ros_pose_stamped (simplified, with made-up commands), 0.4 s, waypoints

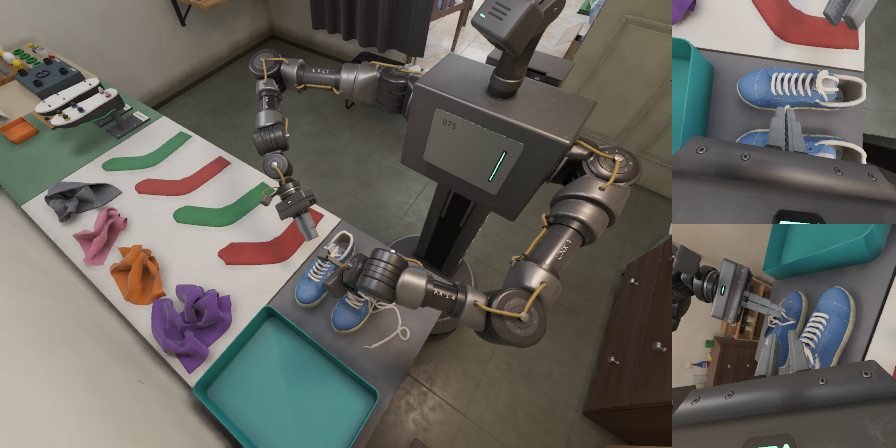R 481 -229 189, 30 80 -52, 50 -60 -63, 14. L 519 -119 138, -5 -53 -84, -100 6 2, 1. Base. Camera 767 147 920, -41 -39 -83, -65 76 -4
right_pose: {position: {x: 0.4806, y: -0.2288, z: 0.1889}, orientation: {x: -0.857, y: -0.166, z: -0.255, w: 0.416}}
right_gripper: {position: 0.0140}
left_pose: {position: {x: 0.5193, y: -0.1186, z: 0.1380}, orientation: {x: 0.660, y: -0.698, z: 0.185, w: 0.209}}
left_gripper: {position: 0.0014}
base: {forward: 0.0000, left: 0.0000, turn_left: 0.000}

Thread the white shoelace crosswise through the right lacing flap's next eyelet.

right_pose: {position: {x: 0.4804, y: -0.2290, z: 0.1887}, orientation: {x: -0.857, y: -0.166, z: -0.255, w: 0.416}}
left_pose: {position: {x: 0.5057, y: -0.1102, z: 0.1149}, orientation: {x: 0.727, y: -0.624, z: 0.098, w: 0.270}}
left_gripper: {position: 0.0000}
